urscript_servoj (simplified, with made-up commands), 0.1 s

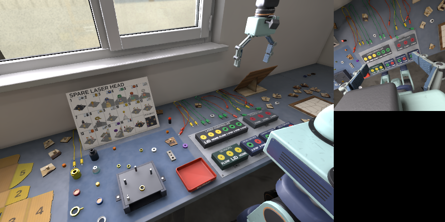R joints -10 9 -16 114 3 57 -7, 431 -30 331, 0 0 -100, 0 -100 0, 138. Torso joints 451. Base. Camera -147 516 587, 80 -21 -57, -28 -96 -4
servoj([-0.1750, 0.1631, -0.2713, 1.9894, 0.0503, 0.9951, -0.1201])
rq_move(0)
set_torso([0.451])
set_base([0.000, 0.000, 0.0000])

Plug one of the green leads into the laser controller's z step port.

servoj([-0.1749, 0.1623, -0.2711, 1.9900, 0.0512, 0.9953, -0.1206])
set_base([0.023, -0.027, 0.0638])
